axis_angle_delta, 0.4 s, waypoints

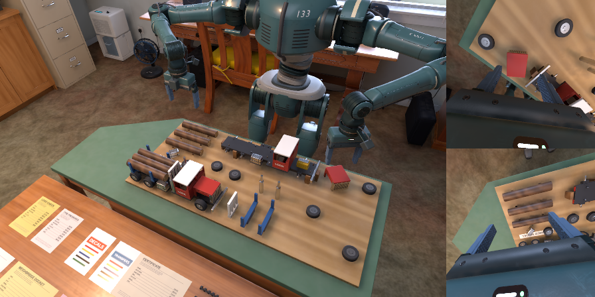R 375 -298 188, 0 0 -100, 0 100 0, 110. L 379 316 137, 4 2 -100, 49 -87 0, 75. Base. Camera 1116 342 845, -61 -39 -69, -49 87 -6

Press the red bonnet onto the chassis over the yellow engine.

right position: 0.0 0.0 0.0
left position: 0.1 1.2 -5.5; rotation: -0.14 0.23 0.96 8.6
